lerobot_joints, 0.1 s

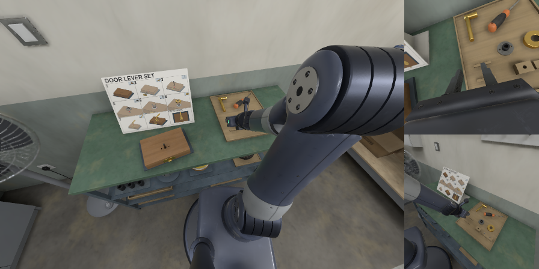R joints 3 20 120 95 13 71, 498 26 896, 66 19 -73, 27 -96 0, 44. Torso joints 428. Camera 12 158 1442, 57 3 -82, 6 -100 0
{"j1.pos": 3.1, "j2.pos": 20.1, "j3.pos": 119.6, "j4.pos": 95.2, "j5.pos": 12.9, "j6.pos": 70.6, "grip.pos": 40, "t1.pos": 428.0}

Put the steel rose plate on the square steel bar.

{"j1.pos": 11.2, "j2.pos": 25.9, "j3.pos": 114.3, "j4.pos": 96.9, "j5.pos": 17.7, "j6.pos": 64.5, "grip.pos": 40, "t1.pos": 427.9}
